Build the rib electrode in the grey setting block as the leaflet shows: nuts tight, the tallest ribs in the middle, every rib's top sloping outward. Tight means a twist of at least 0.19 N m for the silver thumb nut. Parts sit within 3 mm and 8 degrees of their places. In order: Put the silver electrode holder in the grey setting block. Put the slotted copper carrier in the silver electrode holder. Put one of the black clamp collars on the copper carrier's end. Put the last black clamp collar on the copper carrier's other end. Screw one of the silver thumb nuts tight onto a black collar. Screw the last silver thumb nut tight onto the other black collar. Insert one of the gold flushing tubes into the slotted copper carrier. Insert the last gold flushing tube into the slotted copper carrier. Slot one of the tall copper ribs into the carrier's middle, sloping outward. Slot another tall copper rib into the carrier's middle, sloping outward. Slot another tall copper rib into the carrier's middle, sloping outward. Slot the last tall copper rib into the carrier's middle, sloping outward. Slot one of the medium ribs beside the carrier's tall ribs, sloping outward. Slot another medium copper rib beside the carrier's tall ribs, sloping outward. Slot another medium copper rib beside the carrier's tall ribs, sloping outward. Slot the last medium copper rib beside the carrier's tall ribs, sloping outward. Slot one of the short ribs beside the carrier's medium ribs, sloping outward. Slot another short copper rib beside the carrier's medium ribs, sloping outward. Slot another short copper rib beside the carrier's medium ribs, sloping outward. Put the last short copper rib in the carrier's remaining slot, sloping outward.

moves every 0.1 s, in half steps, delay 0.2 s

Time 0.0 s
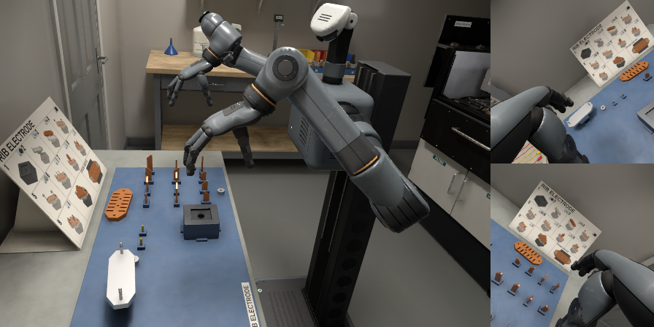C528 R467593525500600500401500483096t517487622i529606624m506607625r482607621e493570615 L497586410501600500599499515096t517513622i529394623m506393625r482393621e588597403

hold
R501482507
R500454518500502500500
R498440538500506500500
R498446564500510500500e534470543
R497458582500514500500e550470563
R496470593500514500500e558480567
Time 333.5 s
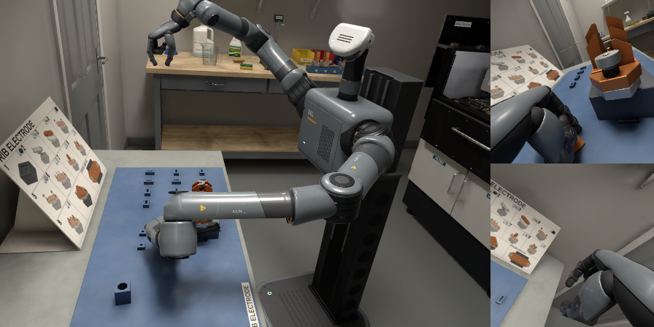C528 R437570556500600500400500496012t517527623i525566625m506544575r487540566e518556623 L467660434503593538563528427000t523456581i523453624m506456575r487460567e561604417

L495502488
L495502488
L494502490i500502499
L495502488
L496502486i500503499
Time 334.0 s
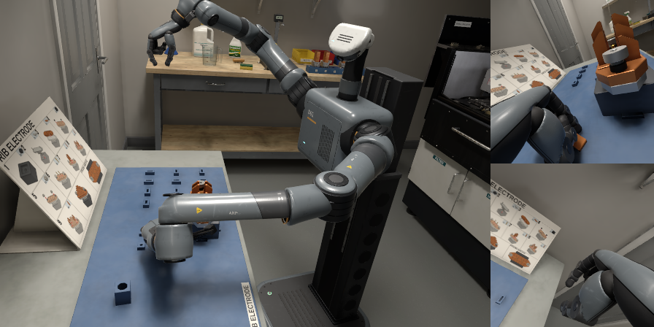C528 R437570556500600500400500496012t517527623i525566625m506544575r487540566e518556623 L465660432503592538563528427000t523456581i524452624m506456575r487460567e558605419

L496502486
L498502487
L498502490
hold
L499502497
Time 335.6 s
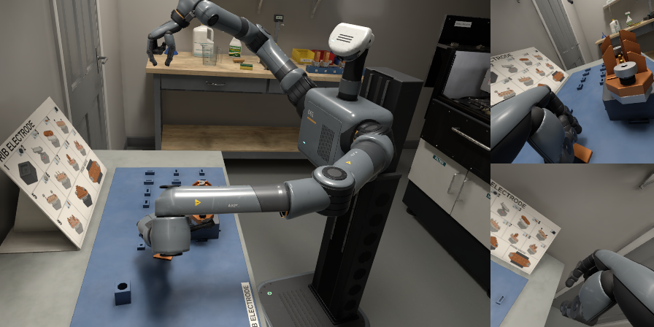C528 R437570556500600500400500495012t517527623i525566625m506544575r487540566e518556623 L464651429503593538563527427000t523456581i523453624m506456575r487460567e558601419

hold
hold
L500476500
L500450500
L500428500
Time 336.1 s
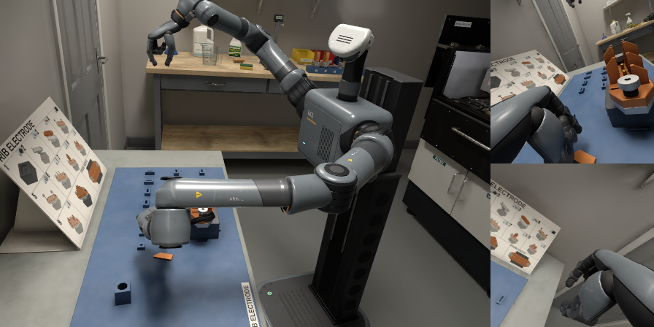C528 R437570556500600500400500496012t517527623i525566625m506544575r487540566e518556622 L464648429503593538563527427000t523457581i523453624m506456575r487460567e558599419

L502416501
L500410500e499460502
L500410500e497458505
L499410502e495460509
L499414502
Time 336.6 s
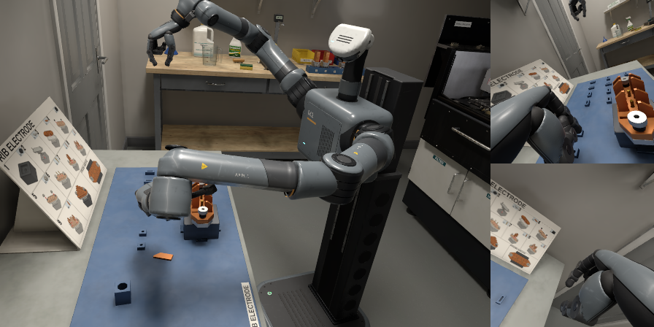C528 R437570556500600500400500495012t517527623i525566625m506544575r487540566e518556623 L464625429503593537563527427000t523457581i523453624m506456575r487460567e559590419

L500428500
L502450501
L500472500
hold
hold
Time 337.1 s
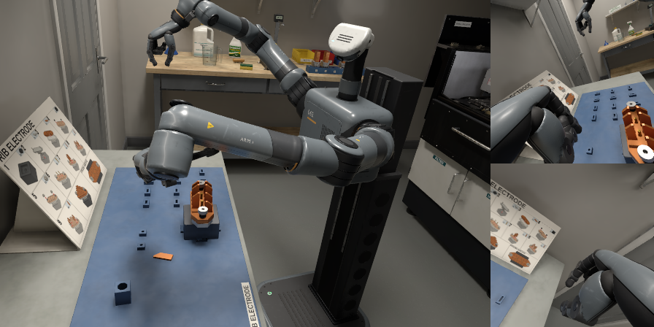C528 R437570556500600500400500496012t517527623i525566625m506544575r487540566e518556623 L464608429503593537563527427000t523457581i523453624m506456575r487460567e557583421

hold
hold
B501500499
B505500489
B512500471
R496502503 L495502502 B519499452
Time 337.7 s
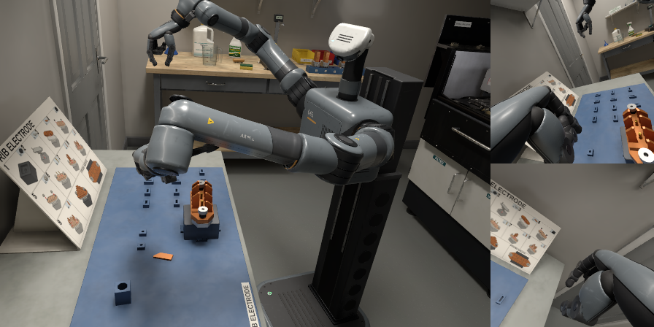C528 R437570557500600500400500496012t517527623i525566625m506544575r487540566e518556623 L463608429503593537563527427000t523457581i523453624m506456575r487460567e555583421

L492504507 B522499442
L493502510 B522499444
B517499456
L506496497 B509499475
L508496493
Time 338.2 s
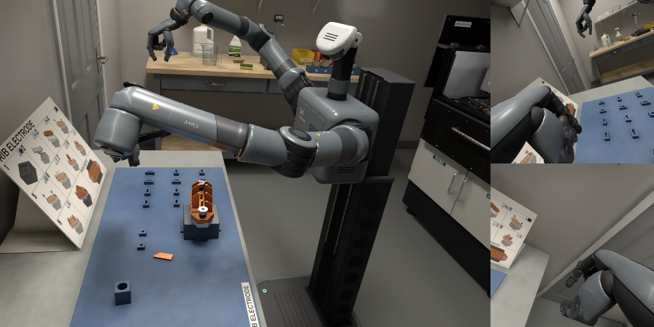C528 R432571581501600500401501512012t517527623i525566625m506544575r487540566e524556634 L437609452510593536550527418000t523457581i523453624m506456575r487460567e526583428

R508494493 L509496491
hold
hold
hold
hold
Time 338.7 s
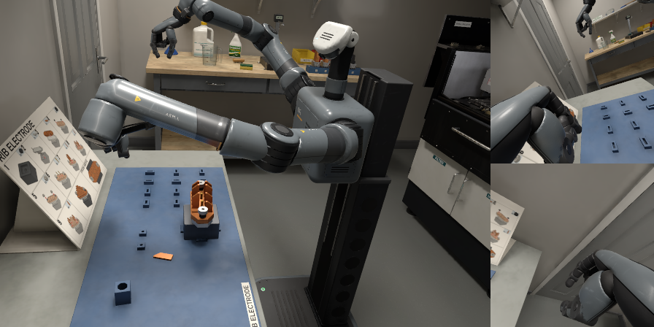C528 R433570584500600500401500515012t517527623i525566625m506544575r487540566e525556634 L435608454510593536548527417000t523457581i523453624m506456575r487460567e524583429

hold
hold
hold
B500500500
Lt500499504i500494502
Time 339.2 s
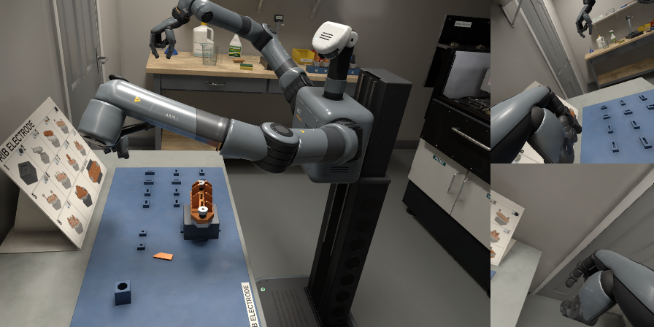C528 R433570584500600500401500515012t517527623i525566625m506544575r487540566e524556634 L435609454510593536548527417000t523457581i523453624m506456575r487460567e524583429

Lt499503520i502478505
Lt496522539i503461504
Lt495546538i505453499
Lt495550522
Lt497536504i502476495
